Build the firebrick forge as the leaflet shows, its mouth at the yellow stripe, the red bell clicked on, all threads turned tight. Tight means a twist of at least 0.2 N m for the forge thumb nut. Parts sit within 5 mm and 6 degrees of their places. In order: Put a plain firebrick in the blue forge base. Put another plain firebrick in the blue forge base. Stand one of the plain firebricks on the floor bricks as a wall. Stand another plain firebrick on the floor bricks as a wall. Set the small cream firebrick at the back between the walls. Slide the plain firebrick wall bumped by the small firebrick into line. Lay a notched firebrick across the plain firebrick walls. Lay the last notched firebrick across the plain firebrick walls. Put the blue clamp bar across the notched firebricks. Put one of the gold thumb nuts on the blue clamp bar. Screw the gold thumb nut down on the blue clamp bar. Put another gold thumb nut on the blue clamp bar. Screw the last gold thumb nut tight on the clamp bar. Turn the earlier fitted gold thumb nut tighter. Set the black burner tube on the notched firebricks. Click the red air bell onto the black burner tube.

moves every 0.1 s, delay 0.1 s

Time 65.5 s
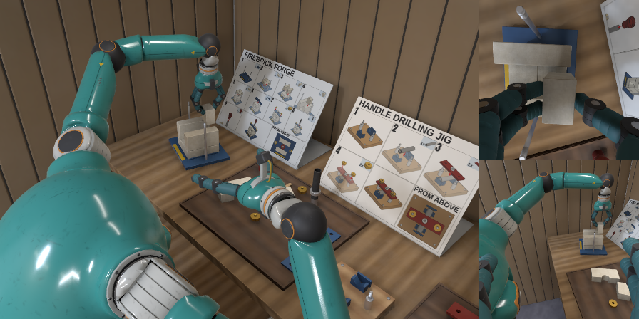C534 R497635436448514585585501552126t500425646i512574647m488574647e537683339 L472684591493598516592500539025t500521644i512479646m488479646e408623550

L500514503499498502500
L500518501
L499524500
L500531498
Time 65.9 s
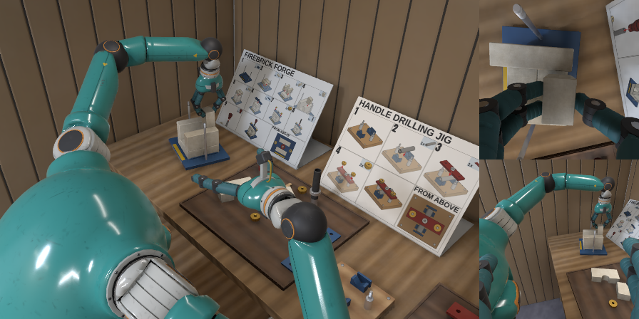C534 R496635435448514585585501552126t500425646i512574647m488574647e536684339 L471689592491598516591501542025t500521644i512479646m488479646e410623550

L501528499
L501517500
L500512499
L499510500t500479491i500518494m500518494
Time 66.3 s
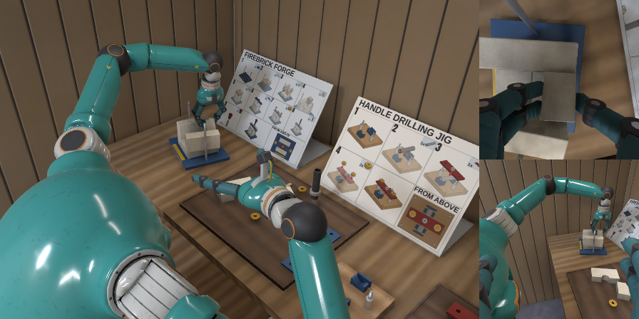C534 R497635436448514585585501552126t500425646i512574647m488574647e537683339 L471699591490598515591502542025t500521644i512479646m488478646e411626551

L500506501t500493498i500506499m500506499
Lt500501500i500499500m500499500
Lt500502500i500498500m500498500
Lt500503500i500497500m500497500
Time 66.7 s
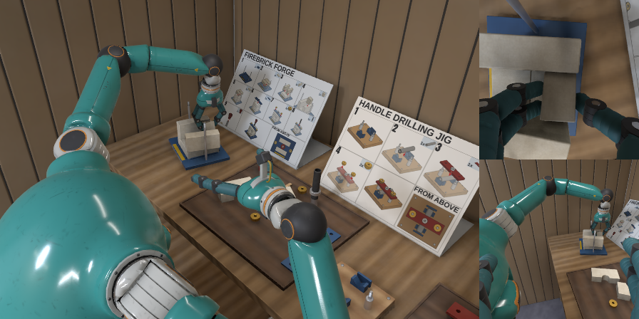C534 R497635435448514585585501552126t500425646i512574647m488574647e537684339 L471701591491598515591502542028t500523644i512477646m488477646e411627551

Lt500503500i500497500m500497500
hold
Li500498500m500498500
Lt500502501i500498500
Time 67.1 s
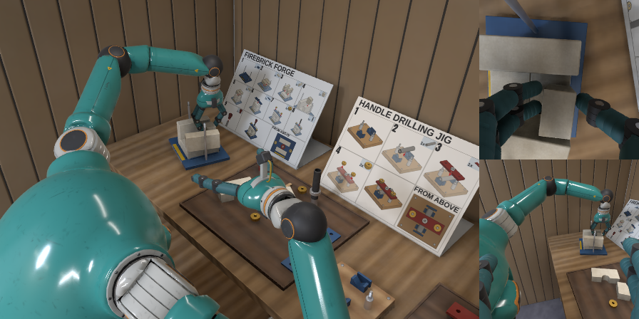C534 R497635436448514585585501552126t500425646i512574647m488574647e537683339 L471702592491598515591502542034t500526644i512474646m488474647e411627552

Lt500502501m500499500
Lt500503501m500499500
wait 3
Lt500495500i500505500m500505500
hold
Lm500505500
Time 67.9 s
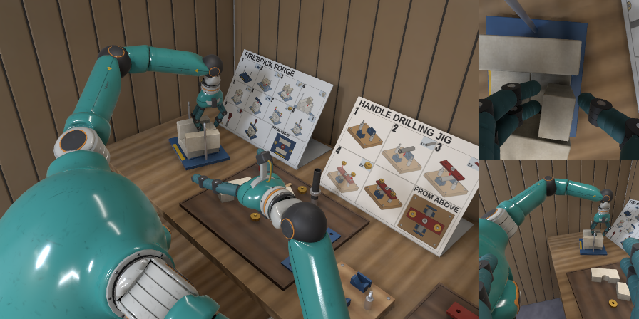C534 R497635436448514585585501552126t500425646i512574647m488574647e537683339 L471701592491598515591502542033t500526645i512475646m488475647e411627552

Lt500495500i500505500m500505500
Lt500500501i500505500m500500499
Lt500495499i500503500m500504499
Lt500484494i500510497m500513496
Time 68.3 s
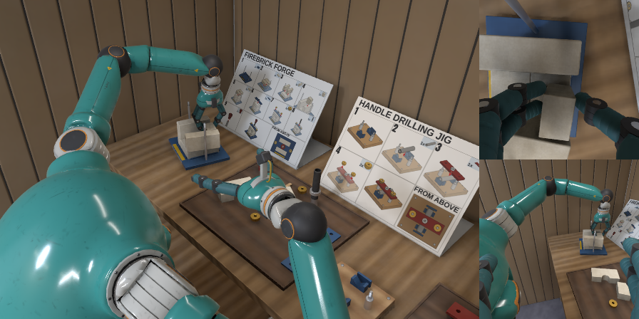C534 R497635436448514585585501552126t500425646i512574647m488574647e537683339 L471701592491598515591502542029t500524646i512479647m488476646e411627552

Lt500473488i500517493m500521493
Lt500480492i500514495m500517495
Lt500482493m500520494
L500501500t500484494i500501500m500522493
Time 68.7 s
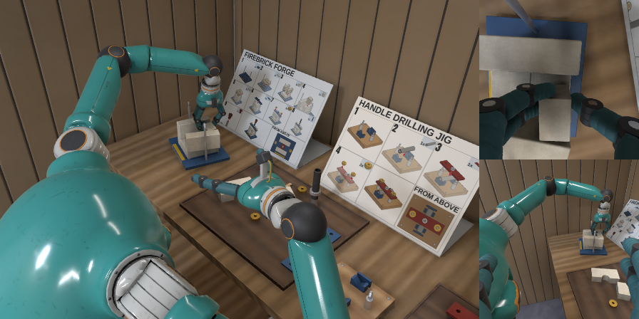C534 R497635436448514585585501552126t500425646i512574647m488574647e537683339 L471701592491598515591502542019t500519644i512489643m488476647e411627552

Lt500486494i500499501m500521493
Lt500487495i500498502m500520494
Lt500486494i500499500m500521493
L500499500t500485494i500501500m500522493
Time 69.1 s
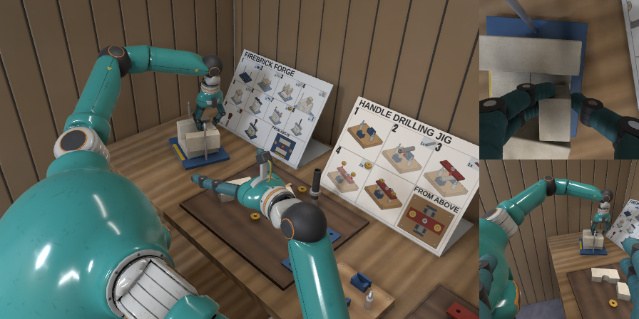C534 R497635436448514585585501552126t500425646i512574647m488574647e537684339 L471701592490598515591502542019t500519644i512488644m488476647e411627552

L500496500t500483493i500503499m500524492
L500493500t500486494i500500501m500522493
L500492500t500490497i500496502m500519495
L500494500m500517495
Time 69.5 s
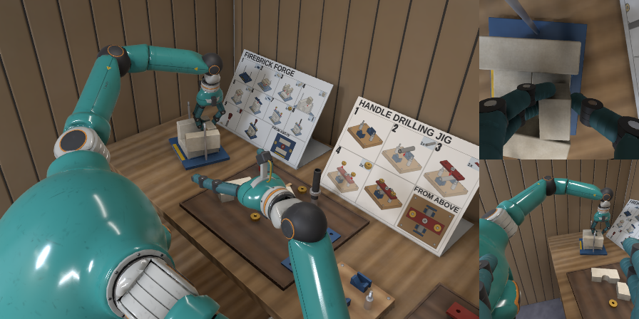C534 R497635436448514585585501552126t500425646i512574647m488574647e537684339 L471699592490598515591502542019t500518644i512488645m488476647e411626551

L500497500t500491497
Li500498500m500515495
Lt500490496i500499500
Lt500489496m500517495
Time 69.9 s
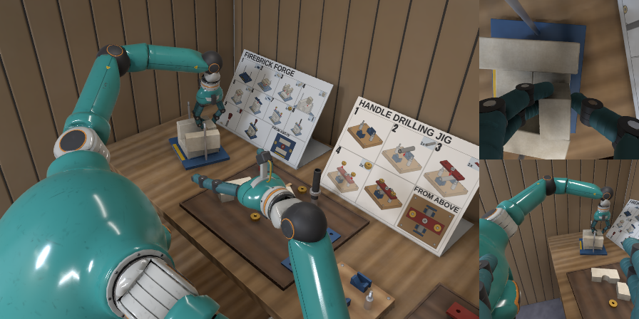C534 R497635436448514585585501552126t500425646i512574647m488574647e537683339 L471698592491598515591502542020t500519645i512486645m488475647e411626551

L500500500499500500500t500490497m500519494
L501502501497500500500
L501505502495501500500m500518494
L501506503494501500500i500498501m500515496
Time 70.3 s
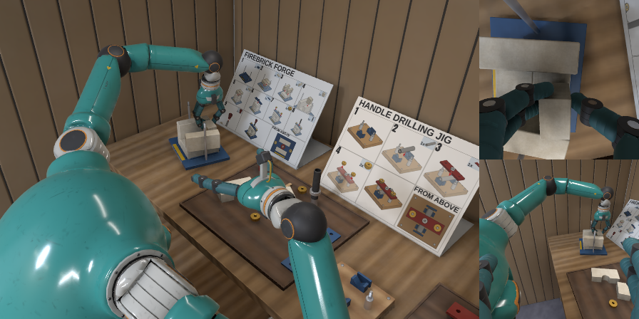C534 R497635436448514585585501552126t500425646i512574647m488574647e537683339 L471699592491599511591504541020t500519645i512487645m488476647e412627552

L500505503496501500500t500491497i500497501
L500505501498500500500t500492497m500514496
L500504500t500496499i500499500m500508498
L500502500t500501500i500501500m500501500
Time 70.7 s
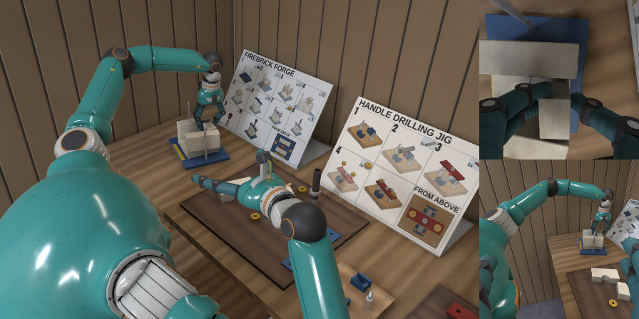C534 R497635436448514585585501552126t500425646i512574647m488574647e537683339 L471702593491599507591506541021t500519645i512486645m488475647e414628552

Lt500502500i500499500m500499500
Lt500503500i500497500m500498500
Lt500504500i500496500m500497500
Lt500508500i500488500m500493499
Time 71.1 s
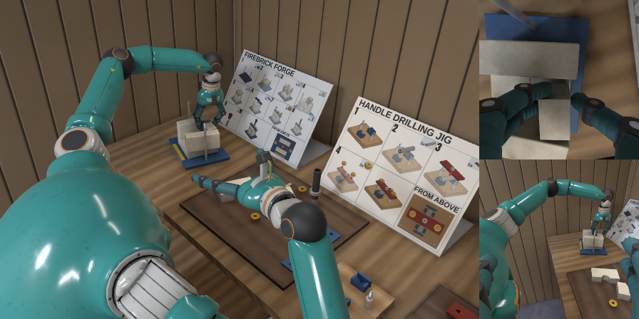C534 R497635436448514585585501552126t500425646i512574647m488574647e537683339 L471702593491599507591506541026t500522645i512484645m488472648e414628552

Lt500509500i500487501m500493499
Lm500497499
Li500494501m500501500
Lm500503500
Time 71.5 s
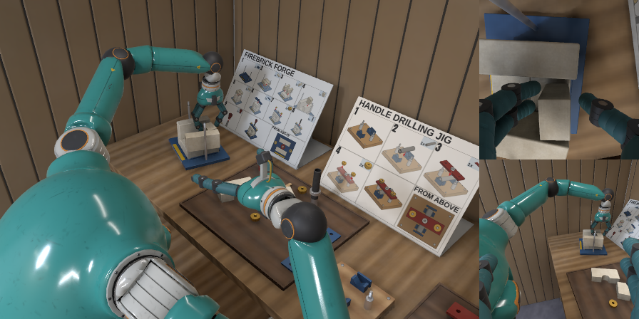C534 R497635436448514585585501552126t500425646i512574647m488574647e537683339 L471702593491599507591506541043t500530645i512471646m488468647e414628552

Li500498500
Li500499500
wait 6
L500500498499499499500
L501500495499498498500
L501500494499497497500
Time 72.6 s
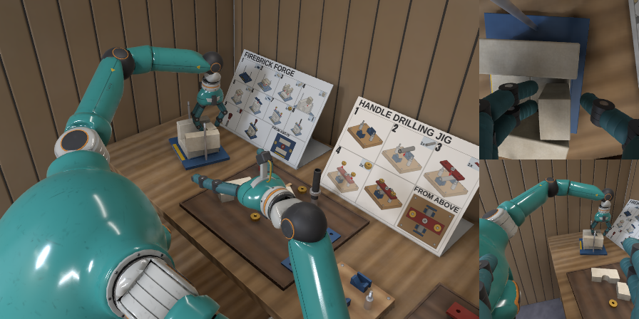C534 R497635436448514585585501552126t500425646i512574647m488574647e537684339 L471702592491599506591505542043t500531645i512470646m488470647e413628552

L501500494499497496500
L501500495499497496500
L501500496499497497500
hold
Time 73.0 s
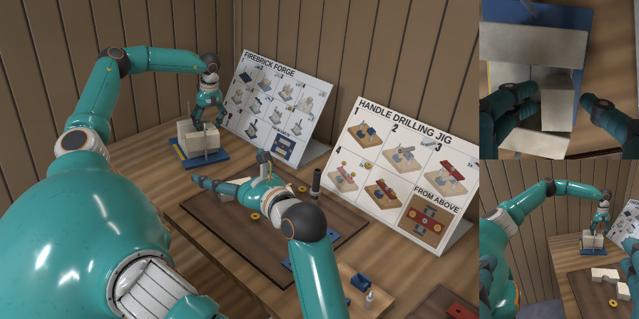C534 R497635436448514585585501552126t500425646i512574647m488574647e537684339 L472702589496600505589501546043t500531645i512470646m488470647e410628552

L500500499
hold
Lt500492500i500508500m500509500
Lt500498500i500502500m500503500
Lt500488497i500510498m500510497
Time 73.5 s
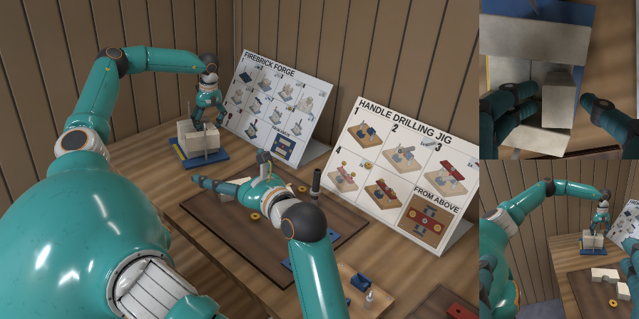C534 R497635436448514585585501552126t500425646i512574647m488574647e537684339 L472702589497600504588501547037t500528645i512473647m488473647e409628552

Lt500496500i500505500m500506499
Lm500505500
Lt500497500i500502500m500502500
L500500500t500485495i500511497m500511497
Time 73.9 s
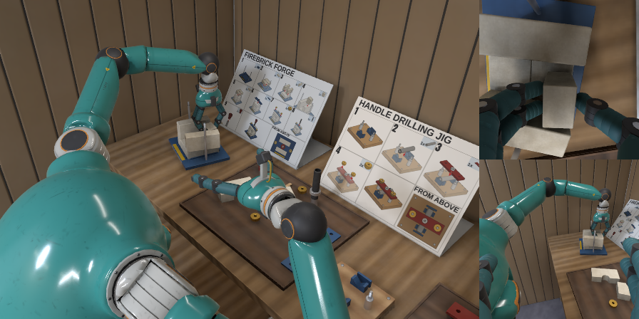C534 R497635436448514585585501552126t500425646i512574647m488574647e537683339 L472702589497600504588501547028t500523645i512478646m488478646e409628552

Lt500474488i500519492m500519492
Lt500472486i500521491m500521491
Lt500472487i500523491m500523491
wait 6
L499498502500501500500
